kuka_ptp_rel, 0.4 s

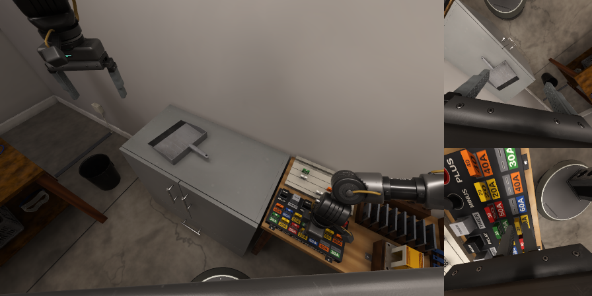R joints 51 53 -99 114 -60 -36 87, 310 -328 58, 0 0 -100, -83 55 0, 18. L joints 132 28 -129 93 -72 36 148, 552 288 508, 0 0 -100, 0 100 0, 110. Torso joints 917. Base. Camera 125 -4 806, 62 -3 -79, -5 -100 0

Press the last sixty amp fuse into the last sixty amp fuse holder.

R: PTP_REL {A1 4.72, A2 5.97, A3 0.78, A4 -1.74, A5 -0.09, A6 7.05, A7 -6.35}
R: GRIP(20.6)
L: PTP_REL {A1 0.00, A2 -0.21, A3 0.01, A4 -0.20, A5 -0.06, A6 0.13, A7 -0.03}
